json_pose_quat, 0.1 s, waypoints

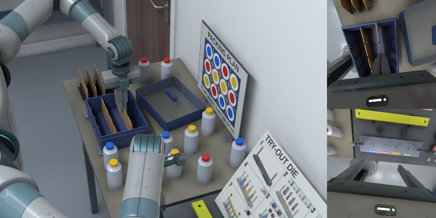R 417 -315 216, 0 0 -100, 0 -100 0, 128. L 497 304 92, 0 1 -100, 100 5 0, 2. Base. Camera 210 -1056 1228, 24 73 -64, 95 -30 1
{"right": {"position": [0.417, -0.315, 0.216], "rotation": [0.000, -1.000, 0.000, 0.001], "gripper": 0.128}, "left": {"position": [0.497, 0.304, 0.092], "rotation": [0.002, -0.690, -0.724, -0.002], "gripper": 0.002}, "base": [0.000, 0.000, 0.000]}

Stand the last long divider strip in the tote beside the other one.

{"left": {"position": [0.497, 0.304, 0.072], "rotation": [-0.003, -0.690, -0.724, -0.001], "gripper": 0.000}}
